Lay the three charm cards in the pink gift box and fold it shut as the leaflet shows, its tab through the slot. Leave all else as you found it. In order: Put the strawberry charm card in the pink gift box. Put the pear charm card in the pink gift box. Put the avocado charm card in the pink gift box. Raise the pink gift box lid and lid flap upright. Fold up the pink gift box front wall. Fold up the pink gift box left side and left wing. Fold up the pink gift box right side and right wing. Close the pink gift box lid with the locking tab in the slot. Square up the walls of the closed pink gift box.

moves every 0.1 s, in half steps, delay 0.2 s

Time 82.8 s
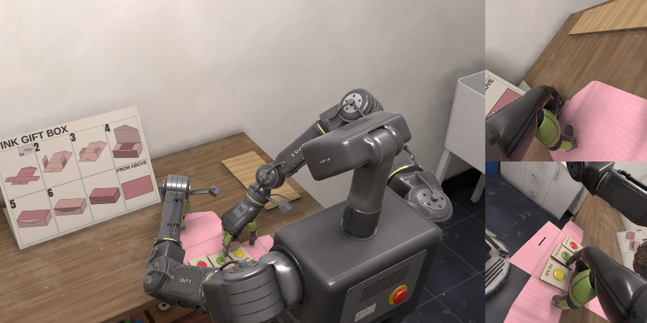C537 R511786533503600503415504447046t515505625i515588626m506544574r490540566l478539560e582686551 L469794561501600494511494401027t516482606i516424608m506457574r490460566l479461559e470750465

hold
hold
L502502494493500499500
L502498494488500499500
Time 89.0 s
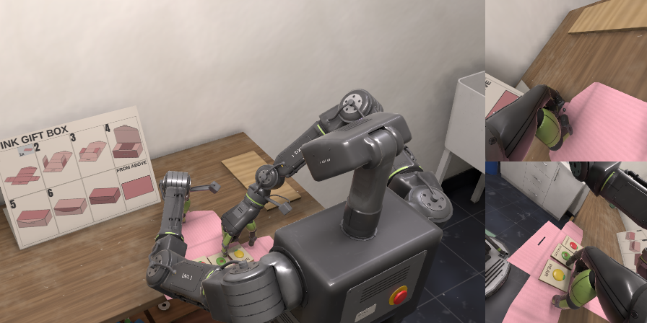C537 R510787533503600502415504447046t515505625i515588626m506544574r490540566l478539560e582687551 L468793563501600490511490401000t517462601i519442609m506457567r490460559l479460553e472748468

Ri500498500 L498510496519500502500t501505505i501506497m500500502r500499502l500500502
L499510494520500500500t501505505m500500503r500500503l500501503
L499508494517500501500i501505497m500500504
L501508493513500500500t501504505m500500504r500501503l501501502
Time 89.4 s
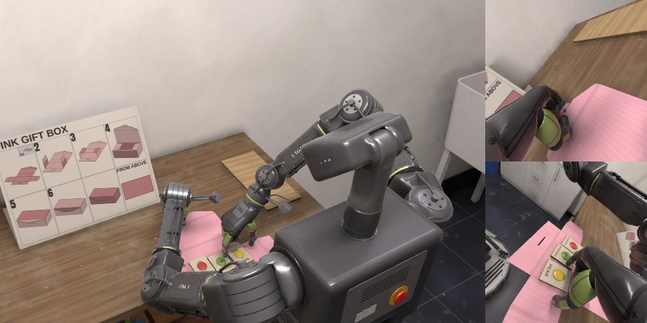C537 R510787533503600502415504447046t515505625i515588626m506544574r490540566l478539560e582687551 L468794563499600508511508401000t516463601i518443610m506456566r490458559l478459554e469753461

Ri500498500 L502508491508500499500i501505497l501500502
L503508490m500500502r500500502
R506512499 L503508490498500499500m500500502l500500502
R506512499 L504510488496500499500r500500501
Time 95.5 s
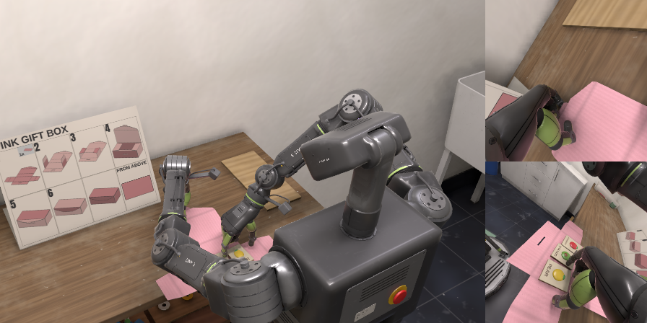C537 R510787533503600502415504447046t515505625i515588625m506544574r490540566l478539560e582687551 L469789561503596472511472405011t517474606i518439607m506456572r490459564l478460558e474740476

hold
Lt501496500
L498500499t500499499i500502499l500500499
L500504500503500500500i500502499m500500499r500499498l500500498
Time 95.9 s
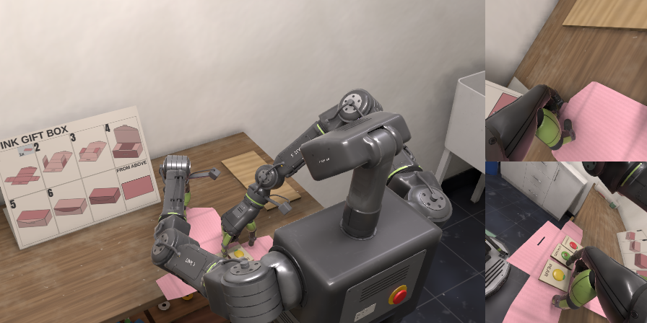C537 R510787533503600502415504447046t515505625i515588625m506544574r490540566l478539560e582687551 L469789561503596472511472405008t517470607i518438608m506457573r491460566l479461560e474740476

L500508500504500501500i500503499m500500498l500500498
L500512500504500501500m500500497r500499498l500500498
L500514500507500501500
L498514499510500500500r499500499
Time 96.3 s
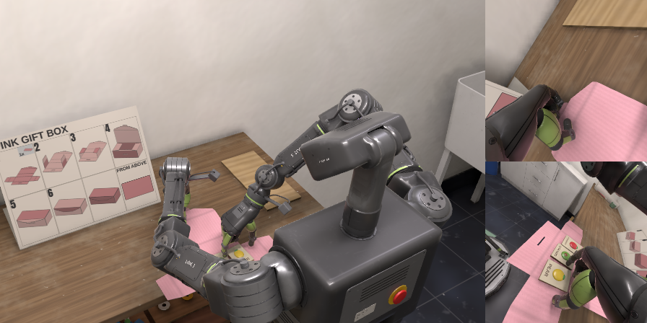C537 R510787533503600502415504447046t515505625i515588625m506544574r490540566l478539560e582687551 L469791562503597474511474404007t517470606i518439608m507457572r491459564l479460558e474740476

L498512499514500501500
L498510499517500501500
L498510499519500502500
L500510500520500503500
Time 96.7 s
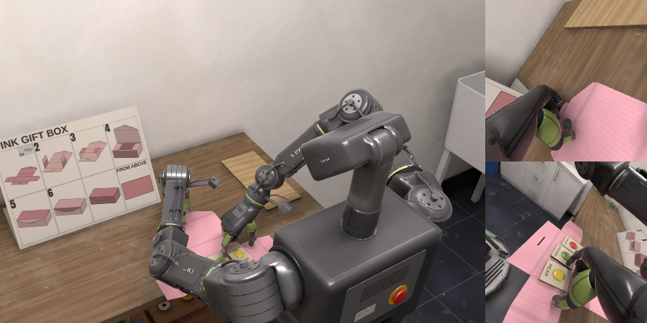C537 R510787533503600502415504447046t515505625i515588625m506544574r490540566l478539560e582687551 L469793562502598483511483402007t518470606i518440608m507457571r490459563l479460557e473744472

R504514501i500496501 L500510500522500502500
L500512500520500500500
L500512500514500501500
L500510500e494506488
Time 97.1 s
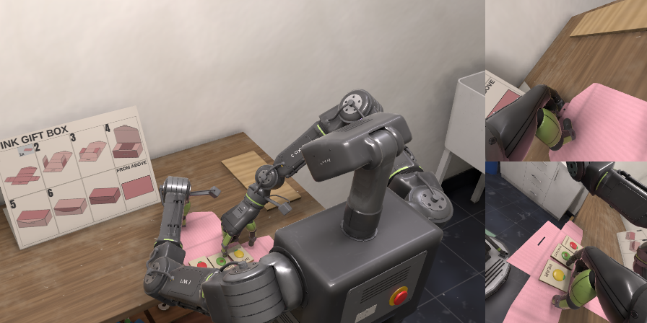C537 R510787533503600503415504447046t515505625i515588625m506544574r490540566l478539560e582687551 L469794562500600498511498401008t518470604i518438609m507457571r490459563l479460557e470750465

hold
L500510500
hold
hold
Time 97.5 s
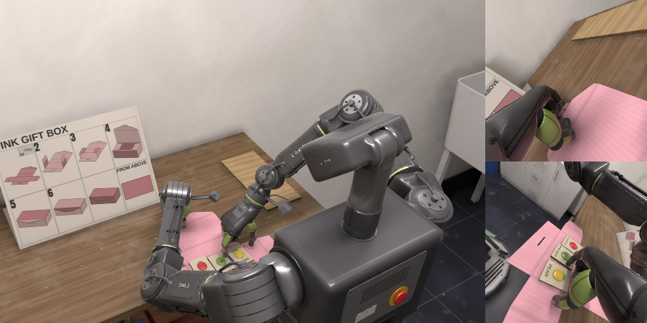C537 R510787533503600502415504447046t515505625i515588626m506544574r490540566l478539560e582687551 L469794563500600503511503401007t518469604i518438609m507457571r490459563l479460557e469752462

L500508500506500499500
L500508500514500501500
Ri500497500 L500508500519500502500
L501508498514500501500
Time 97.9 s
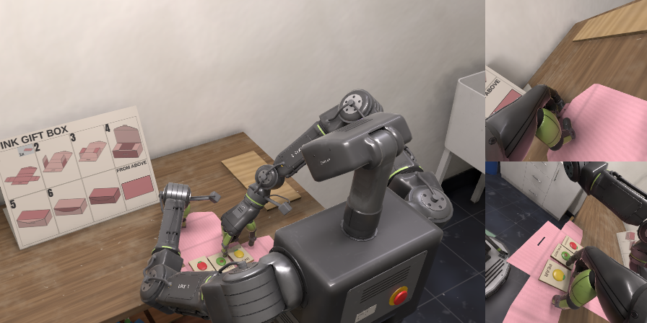C537 R510787533503600502415504447046t515505625i515588626m506544574r490540566l478539560e582687551 L469794563499600506511506401007t518469604i518438609m507457571r490459563l479460557e469753461

L502508497510500500500
L502510494
L503510492
Ri500497501 L505510491497500500500
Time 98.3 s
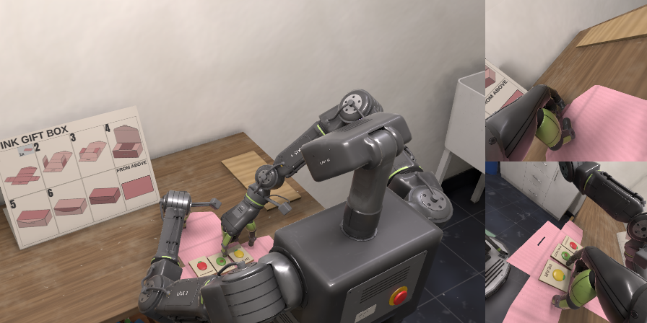C537 R510787533503600502415504447046t515505625i515588625m506544574r490540566l478539560e582687551 L469794563498599516511516402007t517469604i518438609m507457571r490459563l479460557e469756457

hold
hold
hold
L505510494503500500500t501501502i501506497
Ri500497500 L505508494t501499501i502508496m500500498r500499498l500500499
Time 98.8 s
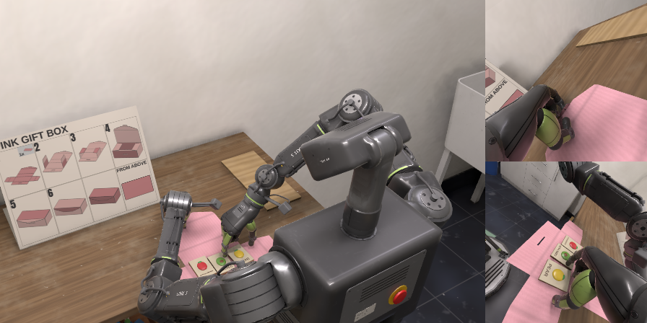C537 R510787533503600502415504447046t515505625i515588626m506544574r490540566l478539560e582687551 L469794562498599515511515402006t517467604i517437609m507457571r490459563l479460557e468756456

L505508491t501497500i502510495m500500497r500500497l501499498
Lm500500497r500500497l501499498
R506512499 L506508492m500500497r500499497l501499498
Lm500500497r500499497l500500498
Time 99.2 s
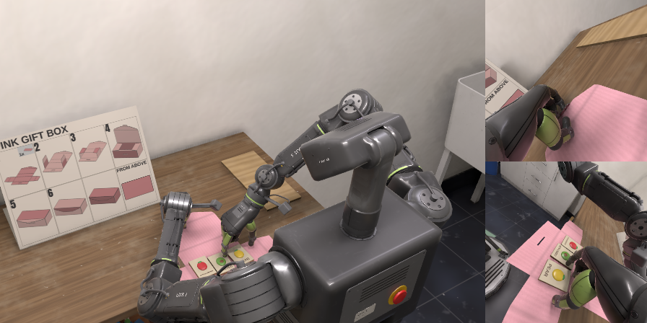C537 R510787533503600502415504447046t515505625i515588625m506544574r490540566l478539560e582687551 L469794562498599516511516402004t517466604i518437609m507456569r490459561l479460556e468757455

R506514499i499497500 L506508492t501498500i502509496m500500497l500500498
Lt501497500m500499498r500499498l500500498
Li502510496m500499498r500499498l500499498
hold
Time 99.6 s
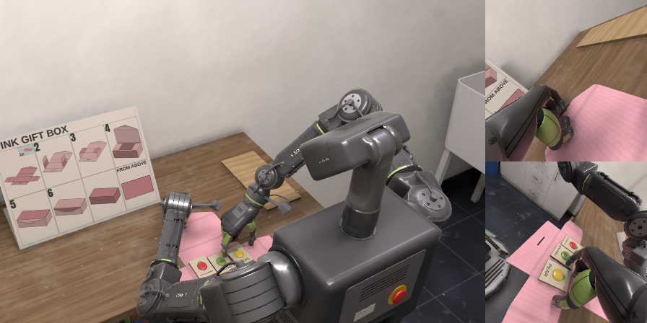C537 R510787533503600502415504447046t515505625i516588625m506544574r490540566l478539560e582686551 L469794562498599517511517402002t517465604i518439608m507456565r490458558l478459553e468757455

Ri499498501 Li501511495m500499499r500499499
Lt500498500
Lt500499500
L502506497t500501501i501507496m500501503r500501502l500501501
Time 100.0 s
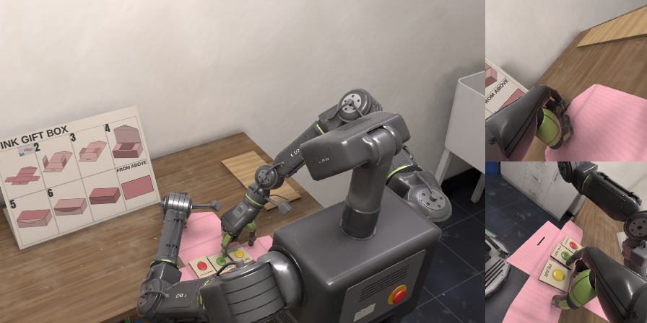C537 R510787533503600502415504447046t515505625i515588625m506544574r490540566l478539560e582686551 L469794562498599517512517402000t518463604i518439609m507455563r490457556l478458551e468757454

L502506501t500506503i501501498m500501506r500502506l501502505
L500506503t500508504i500497499m500501509r500501506l501503506
L499506504i500496499r500501504l501501506
L495506506t499508503i499496499m500500505r500500502
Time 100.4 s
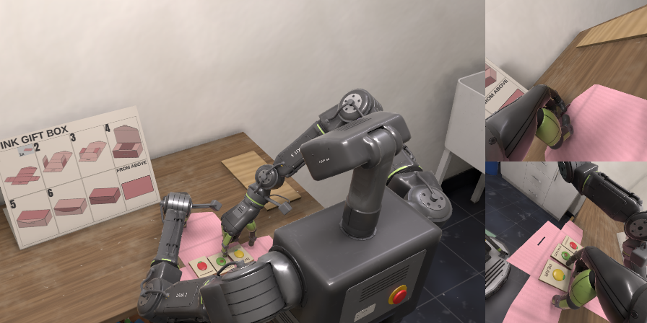C537 R510787533503600502415504447046t515505625i515588626m506544574r490540566l478539560e582687551 L469794562498599516511516402000t518463604i518440609m507456566r490458558l478460553e468757455

L495506506497500500500t499508502r500500502l500500502
Lr500500502
Ri500497500 Lt499505502i500501500r500500502l500500501
hold
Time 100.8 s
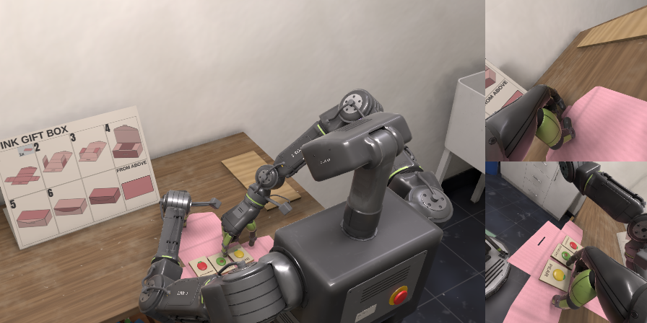C537 R511787533503600502415504447046t515505625i514588626m506544574r490540566l478539560e582687551 L469793564498599516511516402008t518469605i518436607m507456573r490459563l479461559e469756457

Ri500497500 Lt499503501r500501501
Lr500501501
R504512501 L497506498t498503501
Ri500497501 L496496499t498502502
R504514501 L494484501497500500500
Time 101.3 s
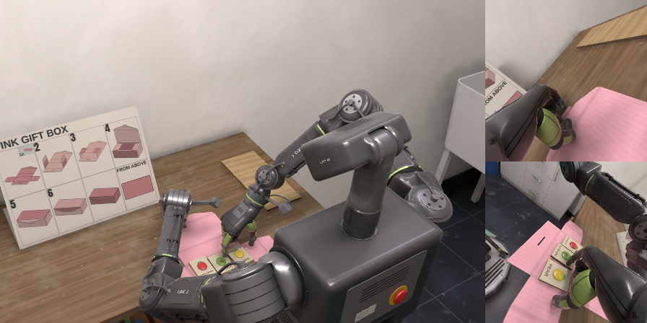C537 R510787533503600502415504447046t515505624i515588625m506544574r490540566l478539560e582687551 L468793564498599515511515402009t518471605i518436607m507456574r490460566l479461560e469756457

L497466500493500499500
L500454500488500499500t501498500
R506514499i500497500 L502452501486500499500
L503458500486500499500t501498499
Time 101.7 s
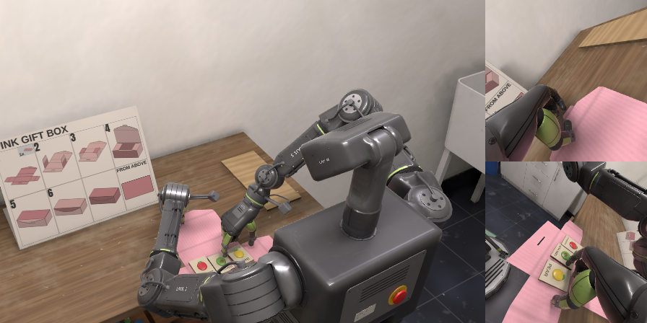C537 R510787533503600502415504447046t515505624i515588626m506544574r490540566l478539560e582687551 L468789564499599511511511401011t516472607i518436607m507456574r490460566l479461560e468754459

L501476498491502498500
L500492497496500499500
hold
hold
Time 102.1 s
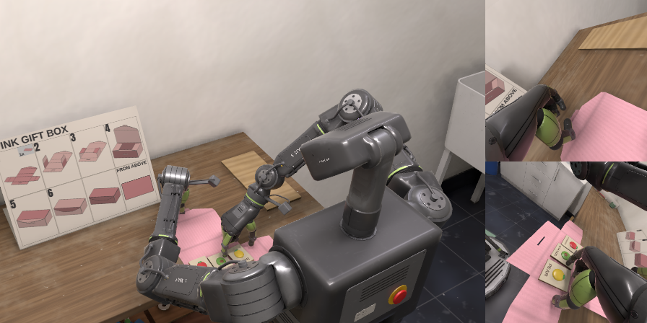C537 R510787533503600502415504447046t515505624i515588625m506544574r490540566l478539560e582687551 L468782564500600503511503401009t517470606i518436607m507456574r490460566l479461560e467748464

hold
Ri499497501
Li500500501
Lt501503505i499494508
Lt500516515i497480516
L500498500t499532517i498466514
Lt499535510i499468506
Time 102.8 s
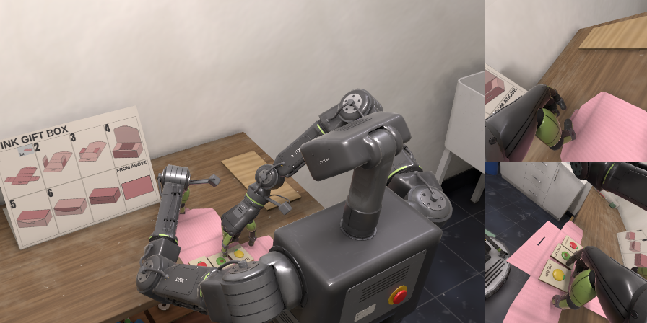C537 R510787533503600502415504447046t515505625i515588626m506544574r490540566l478539560e582686551 L468782564500600503511503401013t518472610i517432614m507456574r490460566l479461560e467748464

Lt498524502
Ri500497500 Li500493499
Lt498504499
hold
